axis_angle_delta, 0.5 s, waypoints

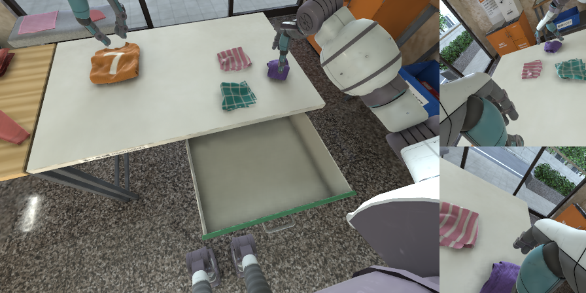R 760 -421 885, 1 0 -100, 96 -28 1, 119, tips 21 -14 152, 30 130 154, 6 130 155. L 759 148 1062, 0 0 -100, -57 82 0, 27, tips 21 -34 153, 30 -82 154, 5 -82 154. Base. Head -15 64. Camera 201 -16 1353, 42 -11 -90, -26 -97 0

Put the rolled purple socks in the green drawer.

right position: 0.6 -0.1 -5.6; rotation: 0.25 0.57 -0.78 0.6; gripper: 11.9; thumb: 0.0 0.0 0.0; index: 0.0 -0.1 0.0; middle: 0.0 0.0 0.0
left position: 0.0 0.0 0.0; gripper: 2.8; thumb: 0.0 0.0 0.0; index: 0.0 0.0 0.0; middle: 0.0 0.0 0.0
base: 0.0 0.0 0.0
head: 0.1 -0.1
